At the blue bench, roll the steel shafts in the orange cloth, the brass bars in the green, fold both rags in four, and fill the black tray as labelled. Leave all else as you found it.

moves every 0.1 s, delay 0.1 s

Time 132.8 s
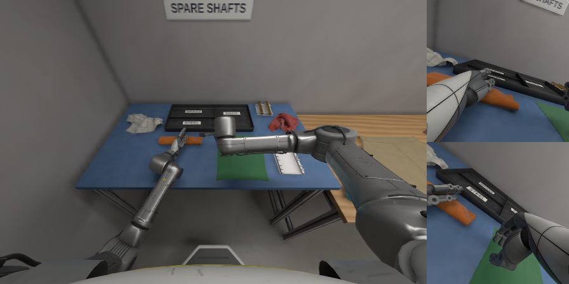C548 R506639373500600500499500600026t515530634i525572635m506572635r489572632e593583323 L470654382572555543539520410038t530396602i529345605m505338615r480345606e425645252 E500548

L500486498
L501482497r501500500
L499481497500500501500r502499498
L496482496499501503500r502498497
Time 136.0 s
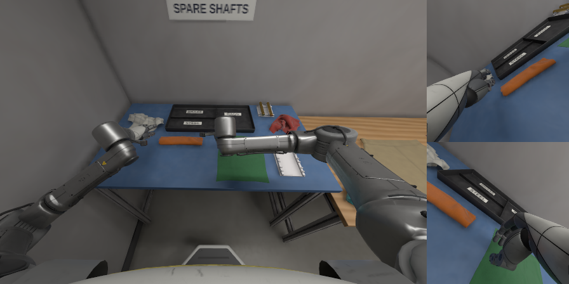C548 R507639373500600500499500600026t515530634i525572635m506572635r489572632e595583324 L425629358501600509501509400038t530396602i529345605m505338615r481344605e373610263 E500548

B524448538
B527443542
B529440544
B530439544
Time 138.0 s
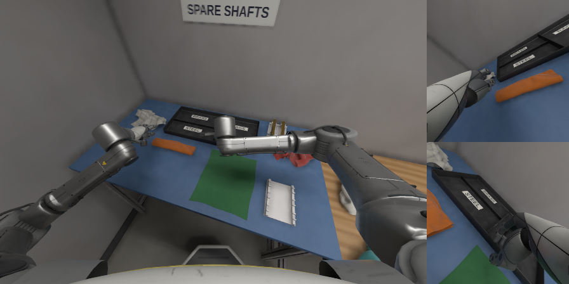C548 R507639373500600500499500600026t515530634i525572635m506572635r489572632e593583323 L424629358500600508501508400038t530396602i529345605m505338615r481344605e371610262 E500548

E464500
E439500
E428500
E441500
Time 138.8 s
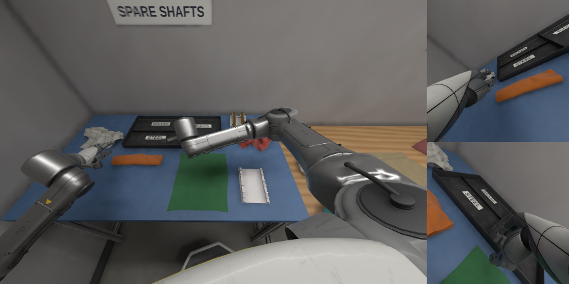C548 R463639367500600500469500595026t515530634i525572635m506572635r489572632e561583346 L389629328497600508531508405038t530396602i529345605m505338615r481344605e368610221 E482548

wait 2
R502499500t500499500i500501500m500501500r500501500
R504498502500498500500t499496500i500504500m500504500r500504500
R508496506501496500500
R514494511502493500500
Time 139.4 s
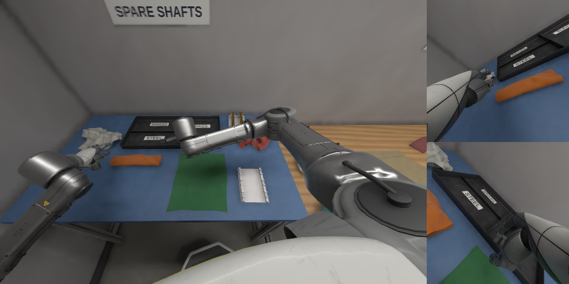C548 R463639368500600500468500595028t515528634i525573635m506573635r489574632e561583347 L389629327497600508531508405038t530396602i529345605m505338615r481344605e368610221 E482548

R519492516502490500500
R525490522502487500500
R528487526503485500500
R530486528503483500500e535476499
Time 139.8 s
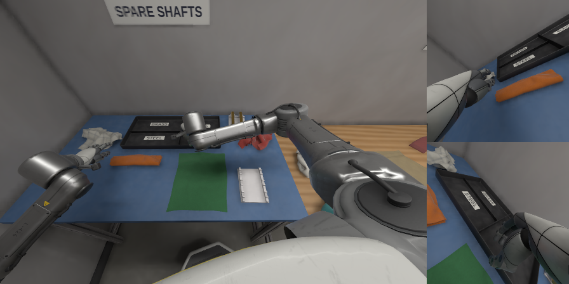C548 R471636376501600503453498588034t514526634i525576635m506576635r489576632e574577347 L389629327498600508531508405038t530396602i529345605m505338615r481344605e368610220 E482548

R530487528503483500500e533474498
R531488528503483499500
R532491528503484499500
R533493529503484499500
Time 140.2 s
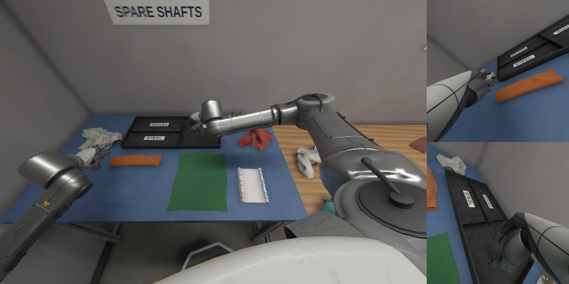C548 R482631388501600508433495574034t514526634i525576635m506576635r489576632e587567346 L389629327497600508531508405038t530396602i529345605m505338615r481344605e368610220 E482548

R534496528502484499500
R534498528502485498500
R535500528502485498500
R535501528503485498500e507473499
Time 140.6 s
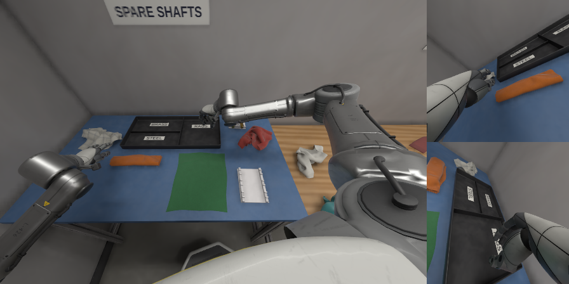C548 R496630400501599511418495557034t514526634i525576635m506576635r489576632e595558344 L388629327497600508531509405038t530396602i529345605m505338615r481344605e367610220 E482548

R535501528503485497500e500471502
R535501528502485497500e495473504
R535500528502485497500
R535500528503485497500
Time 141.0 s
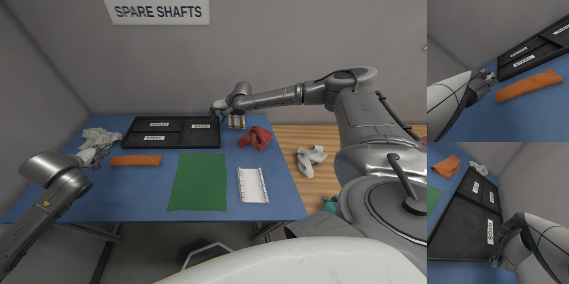C548 R510631413502599515407496537034t514526634i525576635m506576635r489576632e595547344 L388629327497600508531509405038t530396602i529345605m505338615r481344605e368610220 E482548

R534500527503485497500
R533502525502485497500
R531503524502485497500
R526506521501488498500
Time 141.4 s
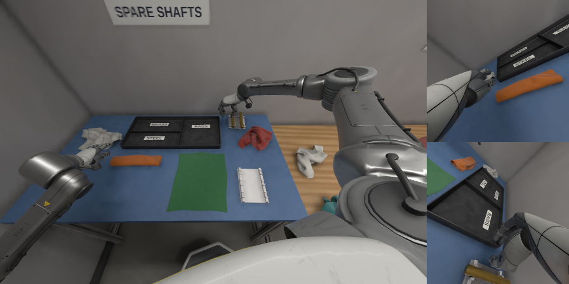C548 R523632425501598519401498517034t514526634i525576635m506576635r489576632e593554345 L388629327497600508531509405038t530396602i529345605m505338615r481344605e367610220 E482548

R519509517501491498500
R511511512501495499500
R505511508501498499500
R502508504
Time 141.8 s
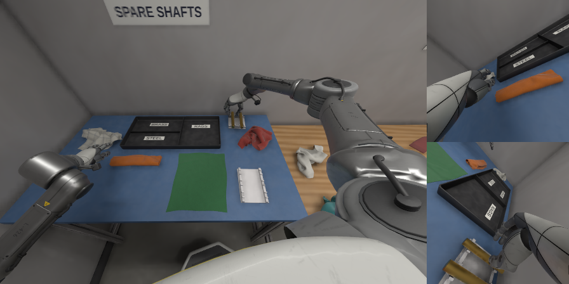C548 R530635431500598520400499506034t514526634i525576635m506576635r489576632e589560346 L388629327497600508531508405038t530396602i529345605m505338615r481344605e368610220 E482548

R501506501
R501502500
hold
hold
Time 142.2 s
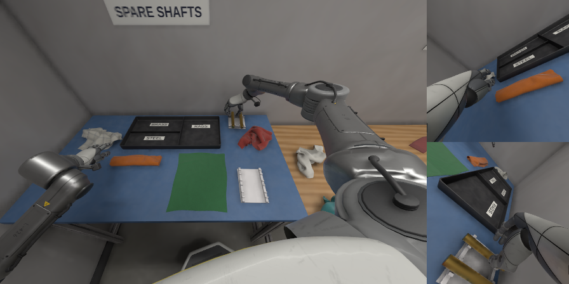C548 R531638433501598520400500505034t514526634i525576635m506576635r489576632e586562347 L389629327497600508531508405038t530396602i529345605m505338615r481344605e368610220 E482548

hold
R503499499
R507500499500499500500
R514502499
R520504499e500502499
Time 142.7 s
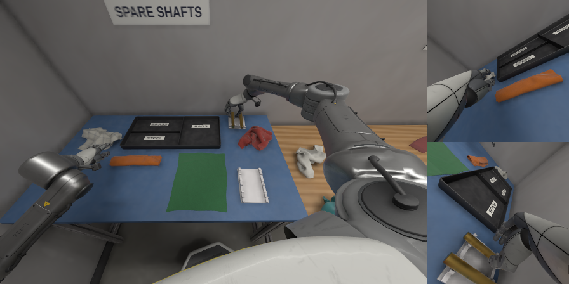C548 R532639433501598521400500505034t514526634i525576635m506576635r489576632e586562347 L389629327497600508531508405038t530396602i529345605m505338615r481344605e368610220 E482548

R525505499
R526506500
R521508499500499500500
R516511499
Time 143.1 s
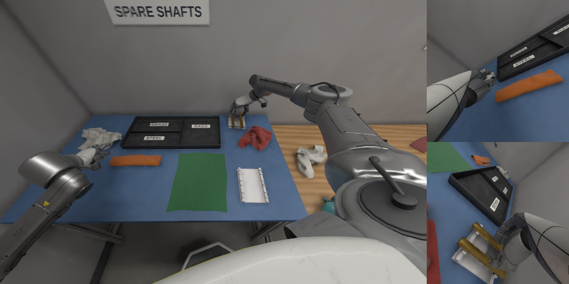C548 R541641434501598521400500505034t514526634i525576635m506576635r489576632e588563346 L388629327497600508531508405038t530396602i529345605m505338615r481344605e367610220 E482548

R508512499
R503514498
R500513498
R500511498
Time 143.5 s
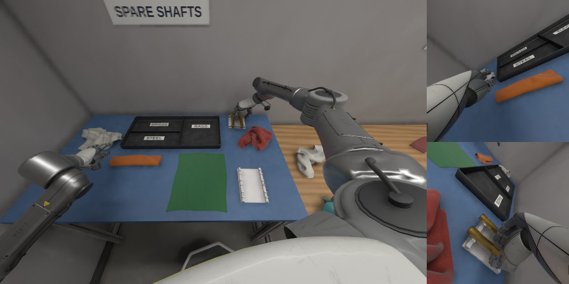C548 R545646434501598520400500504034t514526634i525576635m506576635r489576632e587567345 L388629327497600508531508405038t530396602i529345605m505338615r481344605e367610220 E482548

R501507499
R500504498
hold
hold
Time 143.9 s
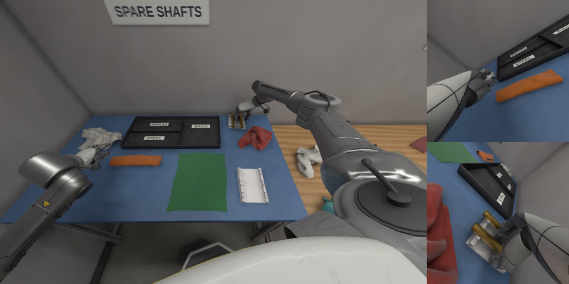C548 R545650434501598520400500504034t514526634i525576635m506576635r489576632e585570346 L388629327497600508531508405038t530396602i529345605m505338615r481344605e367610220 E482548

hold
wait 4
Rt501504500i500496500m500497500r500495500
Rt501506500i500495500m500496500r500494500
Ri500495500m500496500r500494500
